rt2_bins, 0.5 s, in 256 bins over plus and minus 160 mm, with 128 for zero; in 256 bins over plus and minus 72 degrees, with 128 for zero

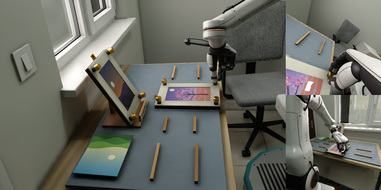R 468 -83 68, 1 2 -100, -35 -94 -2, 17, tips 21 47 177, 34 86 179, 9 85 178, -14 57 94, -30 55 85. Base. Camera 647 1109 632, 12 -88 -47, -99 -8 -10

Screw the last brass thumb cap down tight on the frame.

0 128 128 128 128 128 128 254 129 146 121 126 118 124 128 119 124 128 128 125 128 128 125 128 128 128
